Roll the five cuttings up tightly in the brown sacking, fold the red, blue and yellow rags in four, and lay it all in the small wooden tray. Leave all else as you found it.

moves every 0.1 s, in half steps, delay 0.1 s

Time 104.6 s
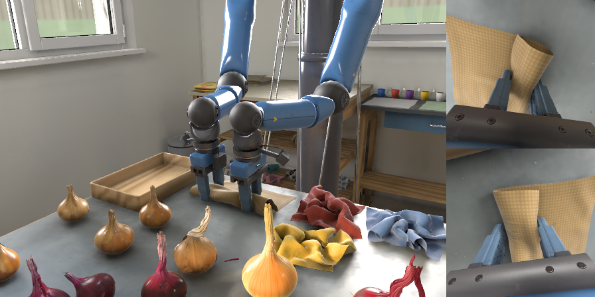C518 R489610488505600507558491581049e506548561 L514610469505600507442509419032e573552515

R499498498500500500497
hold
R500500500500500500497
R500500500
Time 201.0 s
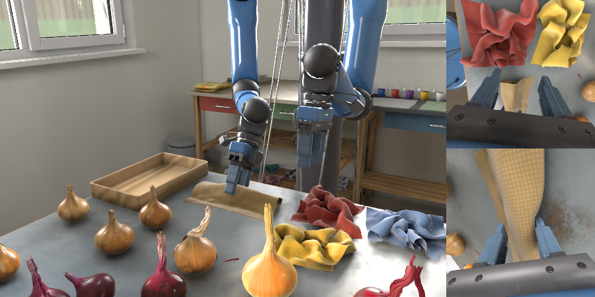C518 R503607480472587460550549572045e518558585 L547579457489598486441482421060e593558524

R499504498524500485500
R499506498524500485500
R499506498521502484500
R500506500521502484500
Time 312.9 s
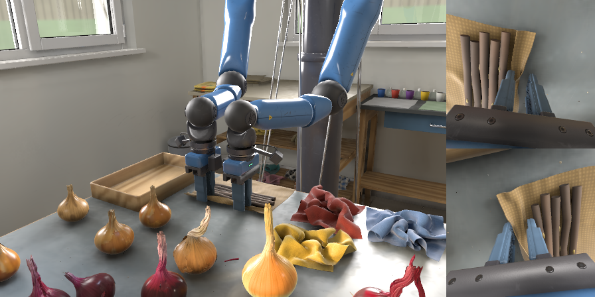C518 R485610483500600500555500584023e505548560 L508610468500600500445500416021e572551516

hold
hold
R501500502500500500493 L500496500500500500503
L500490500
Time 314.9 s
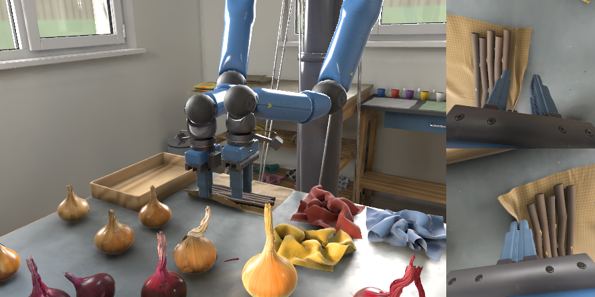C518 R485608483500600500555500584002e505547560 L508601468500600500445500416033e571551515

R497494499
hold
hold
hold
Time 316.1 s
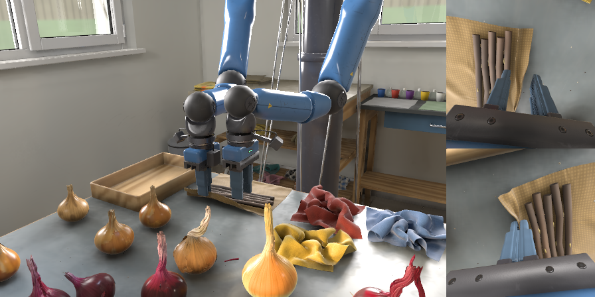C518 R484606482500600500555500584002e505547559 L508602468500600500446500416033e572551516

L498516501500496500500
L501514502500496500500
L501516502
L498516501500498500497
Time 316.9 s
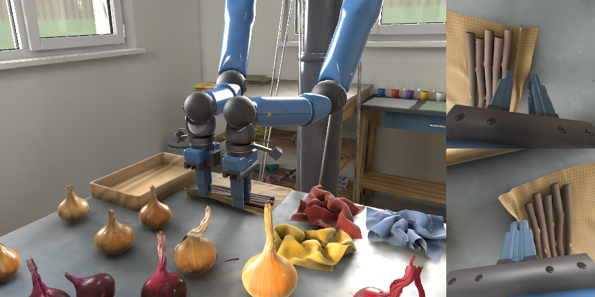C518 R484606482500600500555500584002e505547559 L508608468500600500450500413027e571551515

hold
L499500498
L499504498
L499506498500500500496
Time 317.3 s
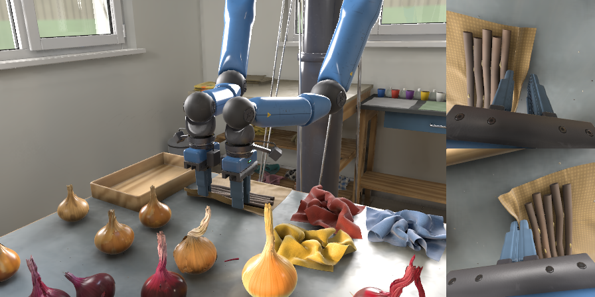C518 R484606482500600500555500584002e505547559 L507608467500600500450500414024e571551515

L499506498
L499506498
hold
hold
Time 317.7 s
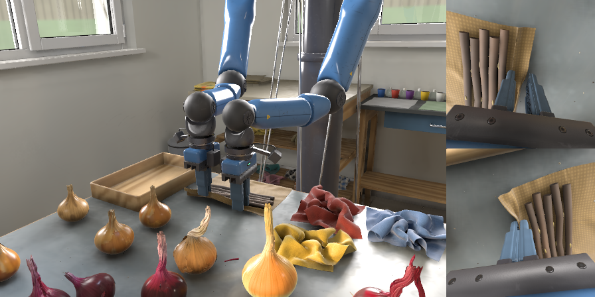C518 R484606482500600500555500584002e505547559 L507609467500600501450501414020e571551515

L500498500498500501495
L501500502
L501500502500500500500
hold
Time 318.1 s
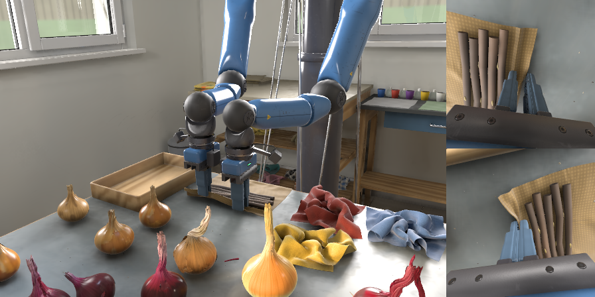C518 R484606482500600500555500584002e505547559 L507609467500600500450500414015e571551515

hold
L501500502500500500495
hold
hold
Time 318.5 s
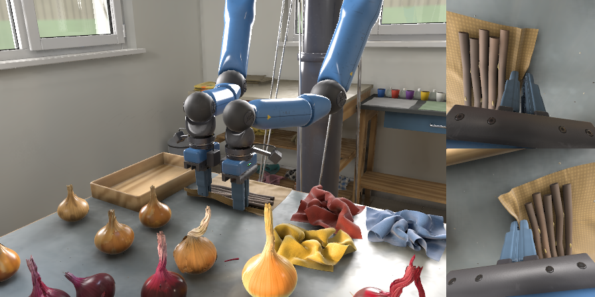C518 R484606482500600500555500584002e505547559 L507609467500600500450500414010e571551515

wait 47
L501498502500500500497
hold
hold
hold
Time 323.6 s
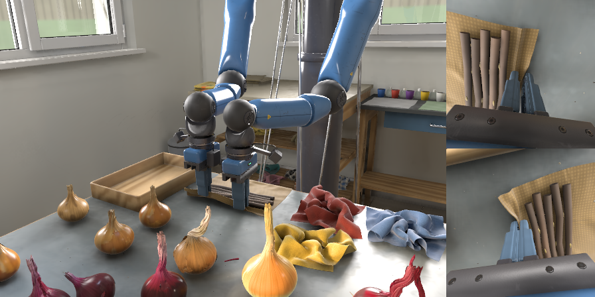C518 R484606482500600500555500584002e505547559 L507609467500600500450500414010e571551515

hold
hold
L501500502500500500497
hold
hold
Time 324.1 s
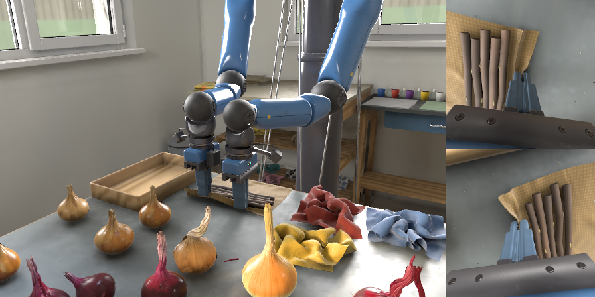C518 R484606482500600500555500584002e505547559 L507609467500600500450500414002e571551515

hold
R499498498 L499494498500504500500
R498494497500502500500 L497488495500506500504
R497494495500504500500 L496486493500508500500
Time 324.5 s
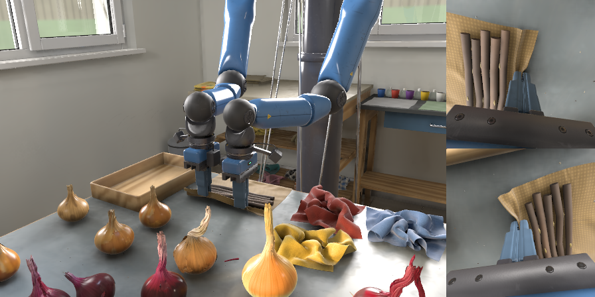C518 R484606482500600500555500584002e505547559 L507609467500600500448500415002e571551515

R496494493500504500500 L496486493500508500500
R496494493 L495488492500508500500
R495494492500502500500 L493492490500506500500
R493496493 L493494490500504500500
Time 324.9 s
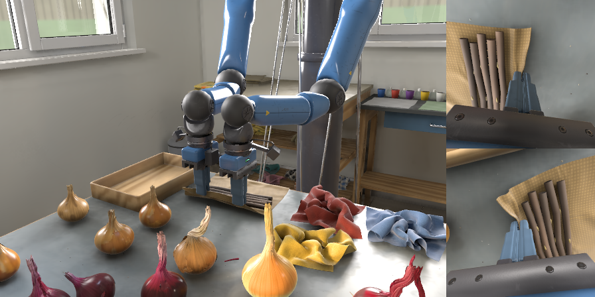C518 R483605481500600500557500582002e504546558 L506606465500600500443500418002e570550514

R492498491 L493494490
R492498488 L490494488
R491496487 L489494486
R490498488 L490496485
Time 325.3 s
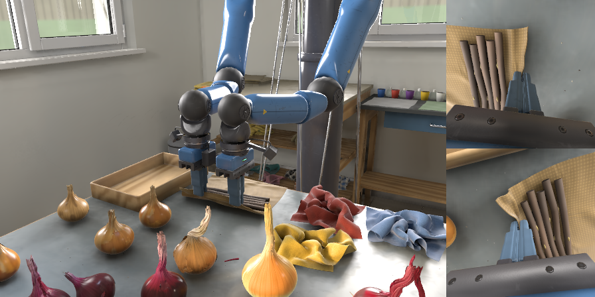C518 R481605478500600500557500582002e503544555 L504605463500600500442500418002e568548512

R490498488 L490496485
R491498487 L491498487
R492498488 L491498487
R491498489498502501500 L490496488
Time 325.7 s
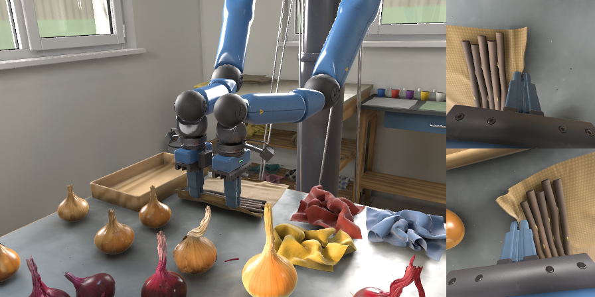C518 R479604475500600500557500582002e502542552 L502604460500600500442500418002e565546509

R491498489 L490496488
R492498491500500500500 L491498489
R493498490 L491498489
R492496488 L492498488
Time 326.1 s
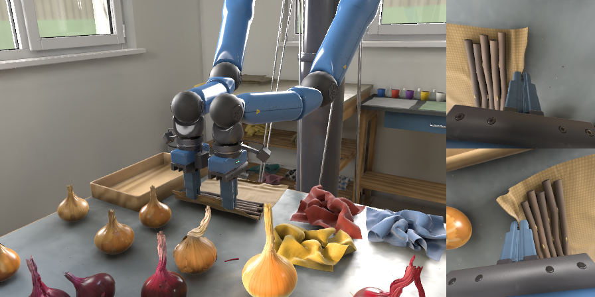C518 R477604473500600500558500582002e501540550 L500604457500600500442500418002e563544507

R493498490 L492498488
R493498490 L491498489
R492498491 L492498491
R493498493 L492498491
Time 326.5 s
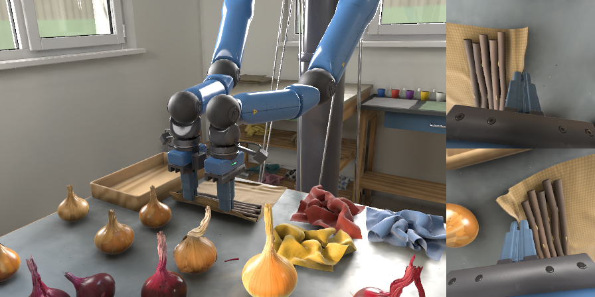C518 R476604471500600500558500582002e499537547 L498604454500600500442500418002e560542505

R495498492 L492500491
hold
hold
hold
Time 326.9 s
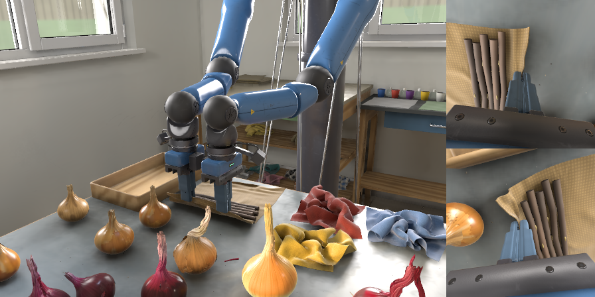C518 R475604469500600500558500582002e498535545 L497604453500600500442500418002e559540503

hold
R500500500
L500498500
R501494502497502502500 L501492502497502502500
R502488503495502503500 L504486502495502503500
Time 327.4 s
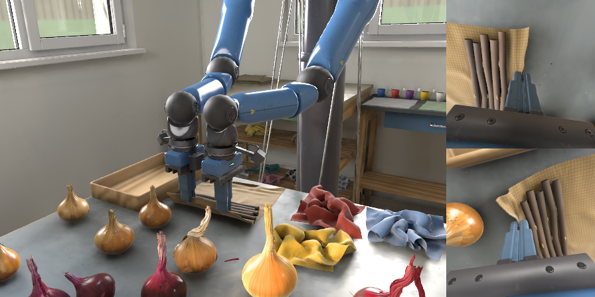C518 R475604469500600500558500582002e498535545 L497604453500600500442500418002e559540503

R505486504493502504500 L506486506495502503500
R505486504493504504500 L504488507493504504500
R504488507496504505500 L504490507493504504500
R504490507496502505500 L505490508493502504500
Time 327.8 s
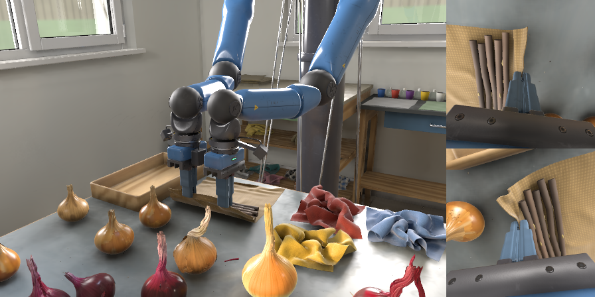C518 R475601470497600495559506580002e500539549 L498601454497600496441495420002e562543506

R504490507493502504500 L505490508493502504500
R507492510492500505500 L507492507494502506500
R508492512492500505500 L508494509494500506500
R509494511494500506500 L509494511492500505500
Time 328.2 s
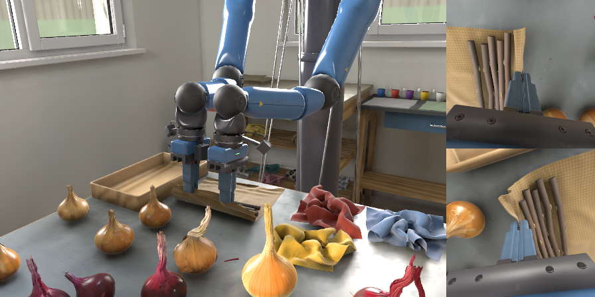C518 R476599472493599491560512579002e503543554 L499599455493599491440489421002e566547510

R509494511494500506500 L510494512492500505500
R510494512492500505500 L510494512493500504500
R511498514492500505500 L509496513493500504500
R509498513493500504500 L510498515493500507500
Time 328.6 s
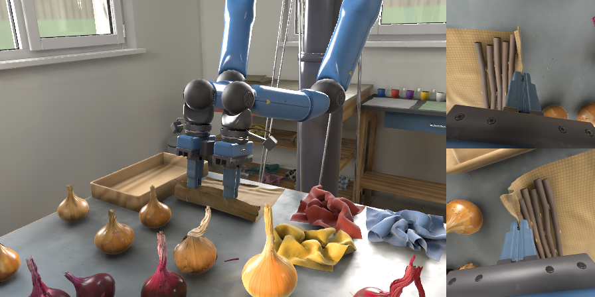C518 R479598474489598485559519578002e505548560 L501598458489598485440482422002e570550515

R509498513494500506500 L510498515493500507500
R511500514493500507500 L511500514493500504500
R511502514492500505500 L511502514493500504500
R511502514493500504500 L511502514493500507500
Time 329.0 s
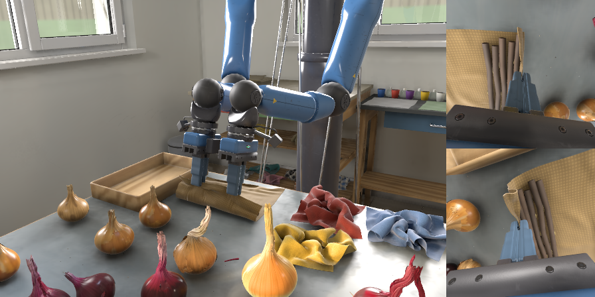C518 R481598477484597480558526577002e508551566 L503597461485597480441475423002e576554519

R511502514493500504500 L511502514493500507500
R513502516493500507500 L511502514493500504500
R513502516493500507500 L510502515493500504500
R511504514493500504500 L510504515492500505500
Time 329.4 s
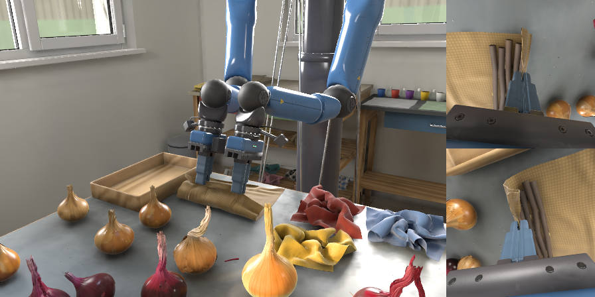C518 R483598481480595474557532576002e511554573 L506598464481595475443468424002e581556524

R510504515493500504500 L511504514492500505500
R510502515492500505500 L511502514494500506500
R511504514493500504500 L511502514494500506500
R510504512496500505500 L511504514495500503500
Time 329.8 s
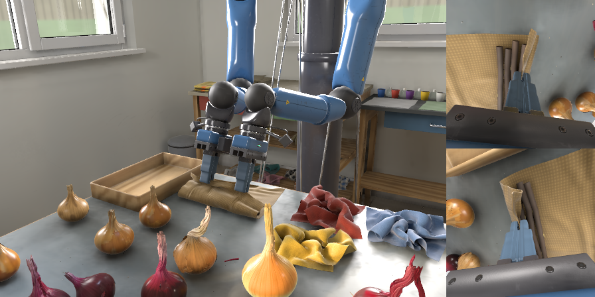C518 R486599484477592469556539574002e513557580 L508599467477592470444462426002e587558529

R510504512496500505500 L510504512495500503500
R510506512495500503500 L509504511495500503500
R509504511495500503500 L510506512495500503500
R509504513495500503500 L509506513495500503500
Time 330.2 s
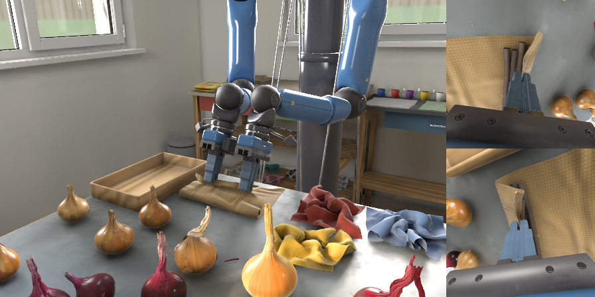C518 R488600487474590466554543572002e515558585 L510600470474590466445457428002e592559532

R509506513495500503500 L509506513495500503500
R510506512495500503500 L509504513496500505500
R510506512495500503500 L510506512496500505500
R509508513495500503500 L509508511495500503500
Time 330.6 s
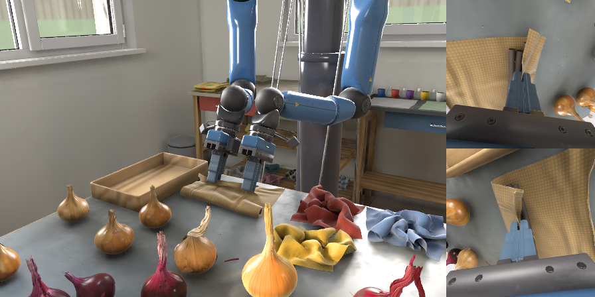C518 R490601489472588462553547570002e516559590 L512601473472588463447453429002e597560536

R509508511495500503500 L510508512495500503500
R509506511496500505500 L508506512495500503500
R508506512496500505500 L508508512495500503500
R509508511497500502500 L509508511495500503500
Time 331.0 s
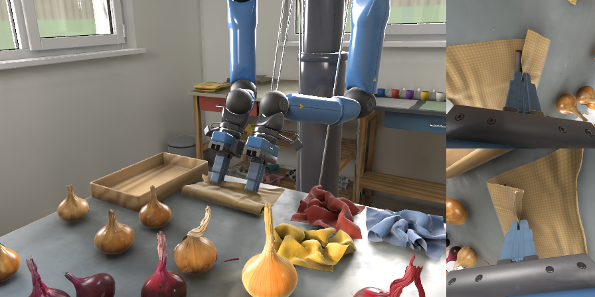C518 R492603492469586459552551569002e517560595 L514603476470586459448449431002e602560539

R505506508
R501500502498500501500 L501500502
hold
R500500500
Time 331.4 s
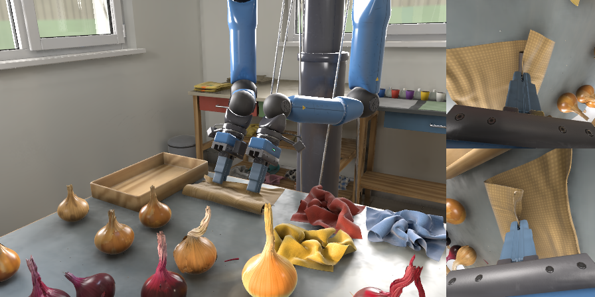C518 R493604494468585458551553568002e517560598 L516604477468585458449447432002e604560540

hold
hold
R498500501500498500500 L500500504500498500500
R497500502500494500500 L500500507500494500500
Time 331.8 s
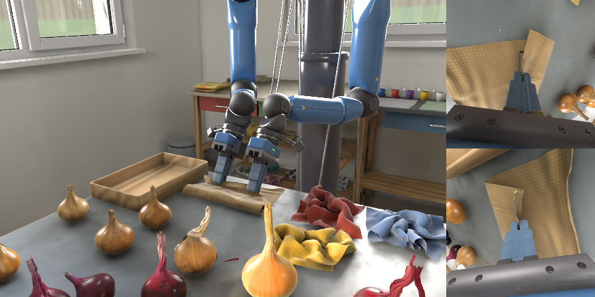C518 R493604494468585457551553568002e517560598 L515604477468585458449447432002e604560540

R497500502500494500500 L501500509500494500500
R495500503500494500500 L501500509500494500500
R496500500500492500500 L501500509500492500500
R496500500500492500500 L501502509500492500500
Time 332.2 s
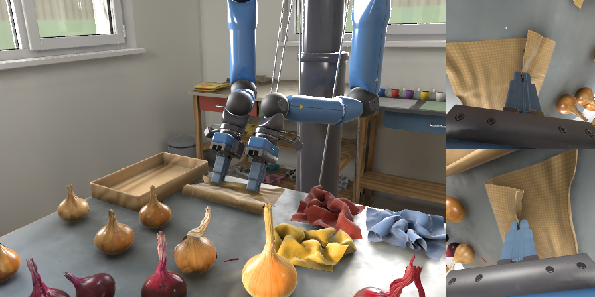C518 R492604494470585456547553570002e517560599 L516604479471585456452447430002e604560540

R497500502500494500500 L501500509500494500500
R497500502500494500500 L501500509500494500500
R496500500500494500500 L501500509501494502500
R497500502500494500500 L501500509500494500500
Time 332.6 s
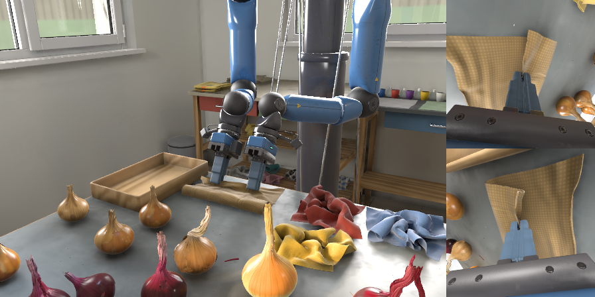C518 R491604494473585455544553573002e517560600 L516604481473585455456447427002e604560540

R497500502500492500500 L501500509500492500500
R495500503500494500500 L500500507500492500500
R497500502498496501500 L500500504
hold
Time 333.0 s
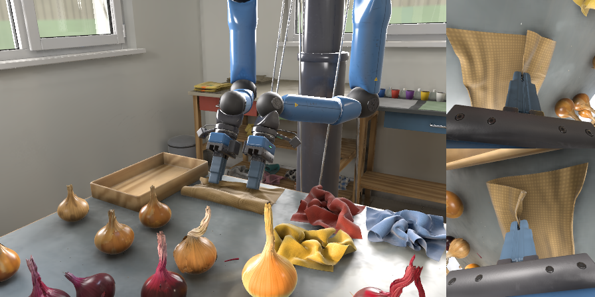C518 R490604495475585453540553575002e517560601 L516604483475585453460447425002e604560540

R500500500500500500500 L500500500
L500500500
hold
R501504502497504502500 L501504502497504502500
R503508501495506503510 L501508502493508504510
R502506503497504502508 L502506503495506503508
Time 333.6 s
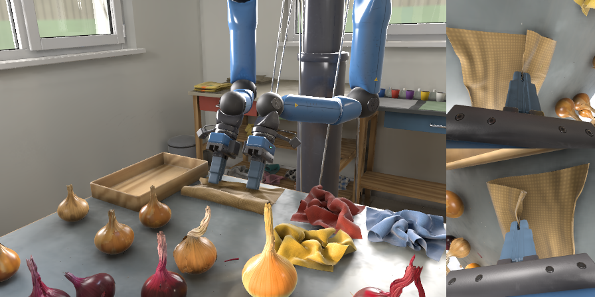C518 R490605495474584453541554574002e517560602 L516605483474584453459446426002e605560540

R502500503498502501518 L502500503498502501518
R502498503 L502498503
R502498503500500500518 L503498505502500499519
R503494508505500497500 L504494507505500497500
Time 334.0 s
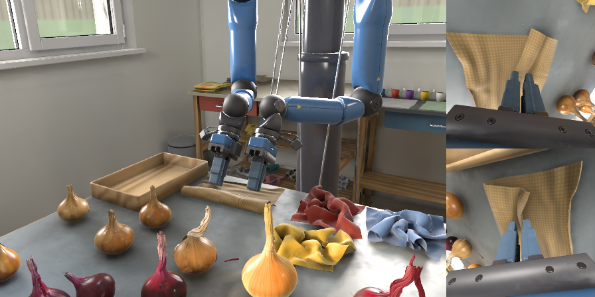C518 R491605495472583452541556572010e517560603 L516605484472583452458444428010e607560541

R505488511510500493517 L505488508510500493520
R507480510512500492500 L507480510513500494500
R507476510515500493508 L507476510515500493509
R507478510515500493500 L505478508513498491500
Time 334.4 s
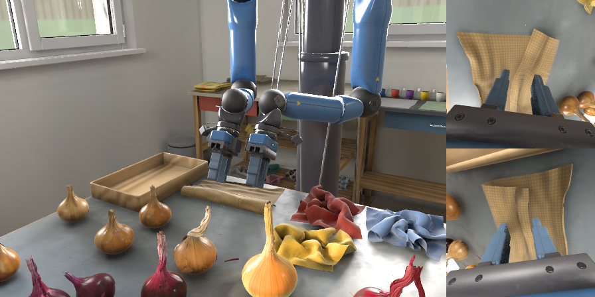C518 R492603497475587457543550575037e517560601 L517603486475587457456451425037e606560541

R504480507513500491510 L503480505513500491510
R499482498517500489500 L498482497517500489500
R495486492520500487510 L492486488520500487509
R487488484525500487500 L487488480523500488500
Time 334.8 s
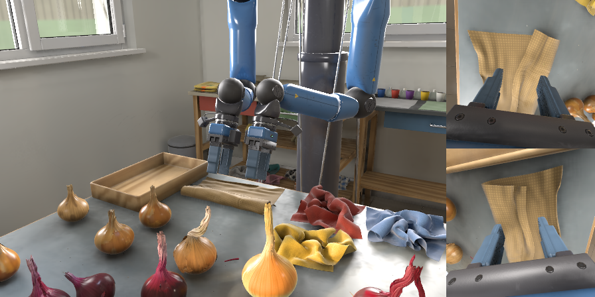C518 R493598499481593467546538580055e516560595 L518598486481593468453463420056e600560538

R483490480525500487510 L484490472525500487510
R483490478525500487500 L483492470524500485500
R484494479523500488503 L483494473522500486503
R485496481515500490500 L485496476517500489500
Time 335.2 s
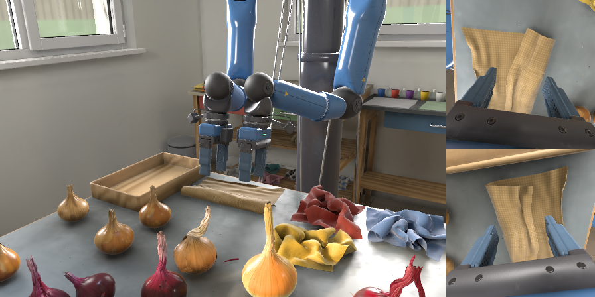C518 R489596495491599485549517585075e512556579 L515596481491599485450483415075e586558529

R486500483510500493503 L487500480510500493503
R489504483508500495500 L490502480507500496500
R490506485507500496503 L488504482507500496503
R487508484507500496500 L488508482508500497500
